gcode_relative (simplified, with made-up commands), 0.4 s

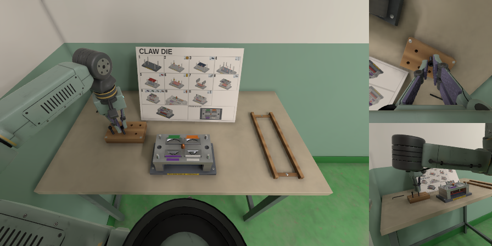R 624 239 84, 0 1 -100, -43 90 0, 11. Base. Head 0 49. Camera 234 0 545, 66 0 -76, 0 -100 0

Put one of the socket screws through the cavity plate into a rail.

G91 G1 X0.0 Y0.1 Z8.1 A0.0 B0.0 C0.0 S6.9
